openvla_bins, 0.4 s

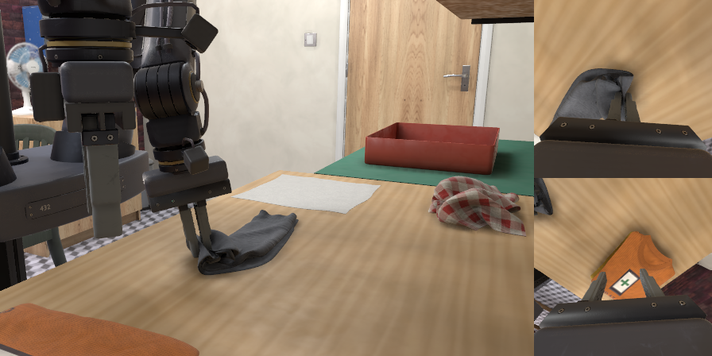R -138 27 414, 0 97 22, 40 21 -90, 60. L -95 98 708, 16 95 27, -94 24 -26, 6. Base. Camera 281, 0 -97 -22

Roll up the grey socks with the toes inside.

129 128 128 128 128 128 139 139 100 131 95 84 189 4 128 128 128
